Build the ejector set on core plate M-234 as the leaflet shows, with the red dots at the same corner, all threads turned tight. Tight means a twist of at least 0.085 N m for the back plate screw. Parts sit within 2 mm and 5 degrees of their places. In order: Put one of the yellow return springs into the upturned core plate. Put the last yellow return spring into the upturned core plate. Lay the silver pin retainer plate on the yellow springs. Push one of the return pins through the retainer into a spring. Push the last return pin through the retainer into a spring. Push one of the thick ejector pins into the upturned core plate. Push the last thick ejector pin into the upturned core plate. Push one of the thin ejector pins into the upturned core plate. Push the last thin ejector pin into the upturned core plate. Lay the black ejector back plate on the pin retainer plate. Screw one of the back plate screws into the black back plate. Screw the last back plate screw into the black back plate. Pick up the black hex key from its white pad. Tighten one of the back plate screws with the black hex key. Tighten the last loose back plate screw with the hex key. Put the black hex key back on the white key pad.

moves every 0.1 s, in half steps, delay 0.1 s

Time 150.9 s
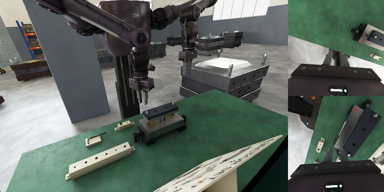C527 R491580393500600500587500451022e433470375 L556561435500600500424500435025e596464491

R461508508500406500500
R460510506500406500500e480494500
R460512506500406500500e462528491
R460512506500406500500e449544488
R458514504500406500500e449538492
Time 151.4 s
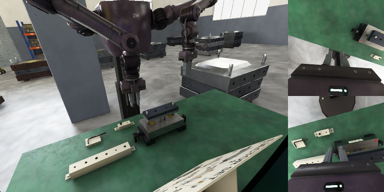C527 R481583395500600500593500538022e426469375 L556561435500600500424500435025e596464491

R460514504500406500500e458530496
R460516506500404500500e459526498
R463518507500404500500e459532500
R462520505500406500500e460532502
R460522506500406500500e458532504
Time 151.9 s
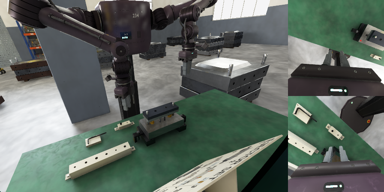C527 R470588396500600500527500596022e413478374 L556561435500600500424500435025e596464491

R462526505500406498500e464526505
R464532505500406498500e468528504
R466536505500410500500e469534506
R473540505500428500500e475536507
R482538503500450500500e483536505 Le501500496
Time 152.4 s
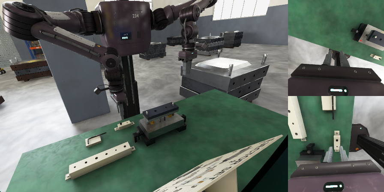C527 R461597397500600501445499584022e403487375 L556561435500600500424500435025e596464491

R488530502500472500500e487534507
R492520502500490500500e491522504
R496508503e496512503
Re500504500
hold
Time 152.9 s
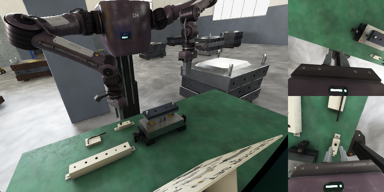C527 R459603398500600501431499572022e399494377 L556561435500600500424500435025e597464491

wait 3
R500500502
hold
R500500502
hold
hold
R498514500
